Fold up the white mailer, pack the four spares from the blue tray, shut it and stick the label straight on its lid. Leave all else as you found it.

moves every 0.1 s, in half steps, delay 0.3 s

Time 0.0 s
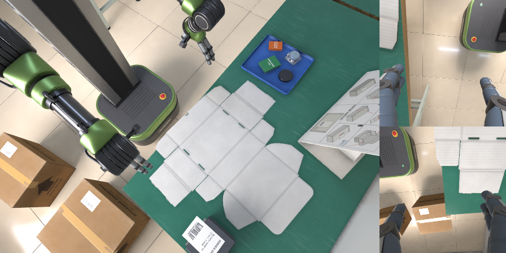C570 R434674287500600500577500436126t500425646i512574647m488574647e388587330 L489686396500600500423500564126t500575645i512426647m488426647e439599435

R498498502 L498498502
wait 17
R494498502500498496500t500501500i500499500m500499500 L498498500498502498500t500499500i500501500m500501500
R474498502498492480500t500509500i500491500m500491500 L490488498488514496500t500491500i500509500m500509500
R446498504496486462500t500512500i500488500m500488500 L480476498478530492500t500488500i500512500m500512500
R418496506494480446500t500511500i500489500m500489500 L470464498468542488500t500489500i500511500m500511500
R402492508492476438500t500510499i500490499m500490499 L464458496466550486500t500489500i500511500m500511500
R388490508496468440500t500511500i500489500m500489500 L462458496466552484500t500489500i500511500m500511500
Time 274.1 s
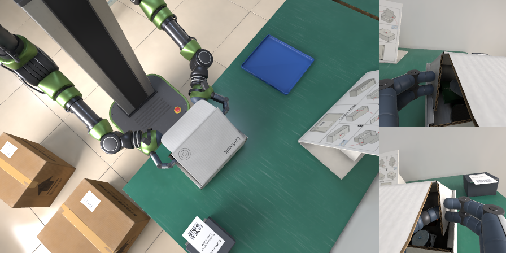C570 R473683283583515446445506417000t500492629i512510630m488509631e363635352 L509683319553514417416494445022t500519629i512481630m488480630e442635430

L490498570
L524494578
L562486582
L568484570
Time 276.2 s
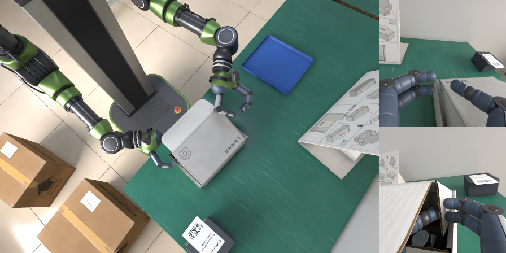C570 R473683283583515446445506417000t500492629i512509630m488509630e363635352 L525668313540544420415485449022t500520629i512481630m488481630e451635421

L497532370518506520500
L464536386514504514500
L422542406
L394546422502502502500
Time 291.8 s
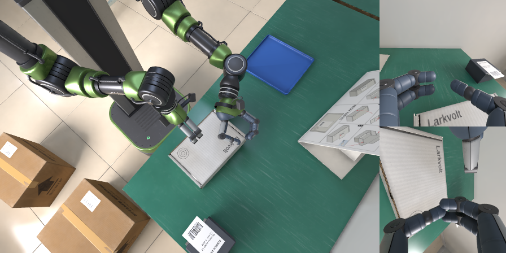C570 R488668298550571450550429450000t500496629i512504631m488505631e388633340 L527669294538534414411488456022t500520629i512481630m488481630e462633409

hold
hold
hold
hold
R498498500
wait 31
Rt500497503i500502503m500503503
Rt500480514i500518513m500519513
Rt500454520i500539520m500539520
Rt500443514i500554514m500559513
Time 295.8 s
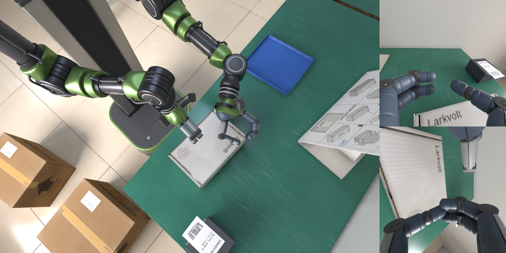C570 R488668297550571450550429450000t500496629i512504631m488505631e388633340 L527669294538534414411488456022t500520629i512481630m488481630e462633409

Rt500450503i500546505m500552503
Rt500471497i500531497
Ri500517496m500515496
Rt500493498i500511497
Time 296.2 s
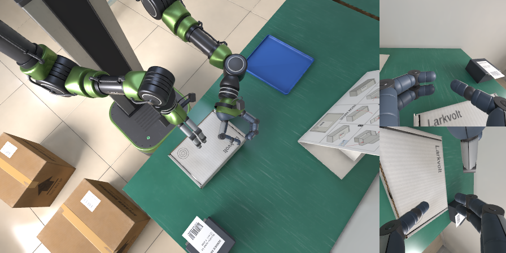C570 R488668297550571450550429450065t500457649i512538650m488540650e388633340 L527669294538534414411488456022t500520629i512481630m488481630e462633409

Rt500496499
Rm500501500 L496500504506500508500t500495500i500504500m500504500
L492502508514504520500
Ri500501500 L490504512522506528500i500504500m500504500
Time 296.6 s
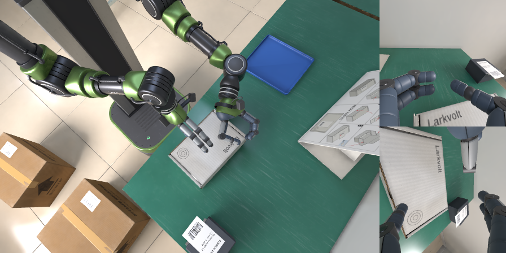C570 R488668297550571450550429450126t500428646i512570647m488573647e388633340 L527669294538534414411488456022t500520629i512481630m488481630e462633409

L490504512524506532500t500495500i500505500m500504500
L490504510522504528500t500495500m500504500
L492502506516504520500i500505500m500504500
L494500504510502512500t500495500i500505500m500504500
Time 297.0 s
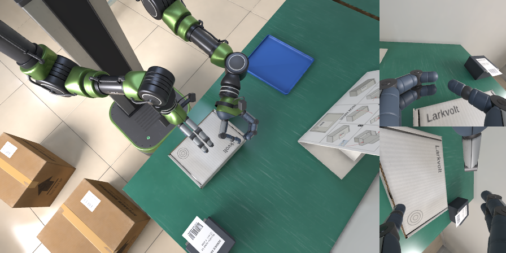C570 R488668297550571450550429450126t500425645i512574646m488574647e388633340 L526670294533542416412483457014t500516629i512485630m488484630e463633409

L496500504t500495500i500505500m500504500
Li500505500m500504500
Lt500496500i500505500m500505500
Lm500505500
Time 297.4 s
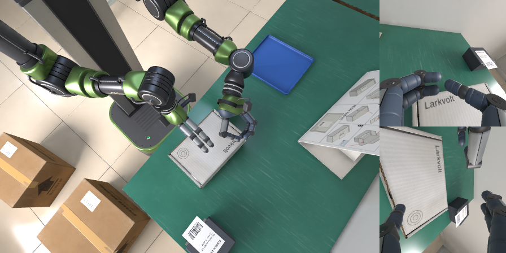C570 R488668297550571450550429450126t500425645i512574646m488574647e388633340 L525671296525554420413475457004t500511629i512490630m488489630e464633408

Lt500499500i500501500m500501500
R496498496t500505500i500495500m500495500 Lt500497498i500502499m500502499
R492496480498498500500t500512500i500488500m500488500 Lt500494497i500504498m500503498
R488492462498498498500t500512500i500488500m500488500 L498498500t500494496i500505497m500504498
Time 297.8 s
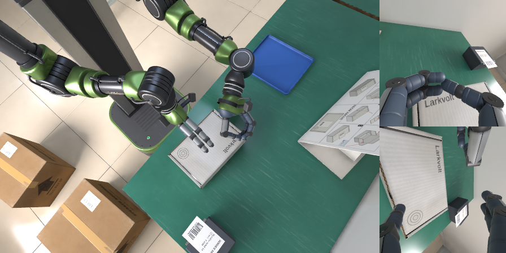C570 R488668297550571450550429450126t500425645i512574646m488574647e388633340 L525671296524555420414475456000t500506629i512495631m488494630e465633408

R484490450496498496500t500511500i500489500m500489500 Lt500497498i500503498m500502499
R482490444496498496500t500511500i500489500m500489500 Lt500500501i500501500m500500501
R482494442496498496500t500511500i500489500m500489500 Lt500500501
R482498442496498496500t500511500i500489500m500489500 Lt500499500
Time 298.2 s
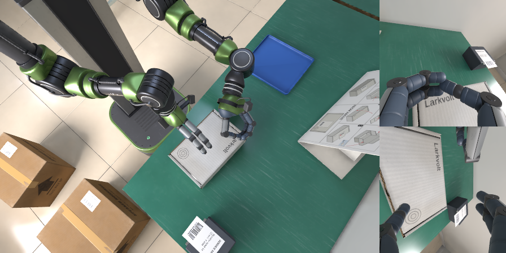C570 R488667295550570450550429451111t500435646i512564647m488564647e388633340 L525671296524555420414475456000t500504628i512496630m488495630e465633408

R482500442496498496500t500511500i500489500m500489500 Lt500499499
R482500444496498496500t500511500i500489500m500489500
R482502444496498496500t500511500i500489500m500489500
R484504444496498496500t500511500i500488500m500489500 Lm500501499
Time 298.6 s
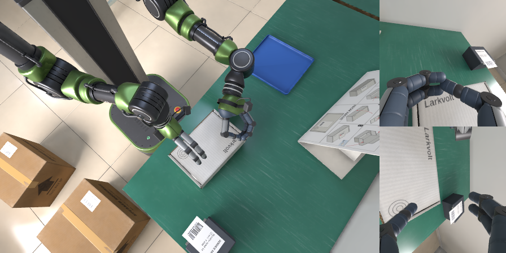C570 R485666285553568449549427453086t500448646i512551647m488551647e387633338 L525671296524555420414475456000t500505629i512496631m488495631e465633408

R484506442496498496500t500512500i500488500m500488500
R484508444496498496500t500512500i500488500m500488500
R482510444t500512500i500488500m500487500
R482512446496498498500t500503499i500498499m500498499
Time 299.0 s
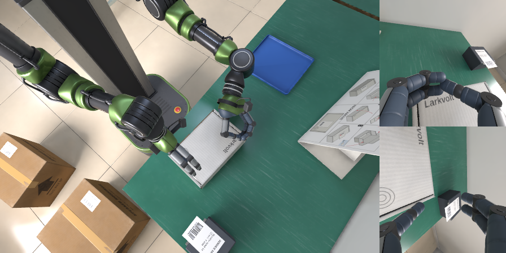C570 R483667276555566449548425455060t500461646i512538647m488538647e386633337 L525671296524555420414475456000t500505629i512496631m488495631e465633408

R482512444496498496500t500506499i500495499m500495499
R484516444496498496500t500501500i500499500m500499500
R484518446496498496500t500505499i500496499m500495499
R484520446496498496500t500503500i500497500m500497500
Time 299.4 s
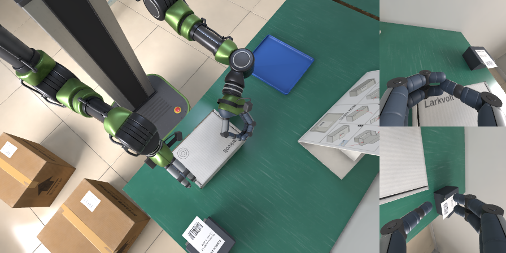C570 R480668266557564448547423457035t500474646i512526647m488526647e386633335 L525671296524555420414475456000t500505629i512496631m488495630e465633408

R484520448i500498500
R484522448496498496500t500505498i500496499m500496499
R484522448t500501500i500500501m500499500
R484526448496498496500t500504499i500497499m500497499
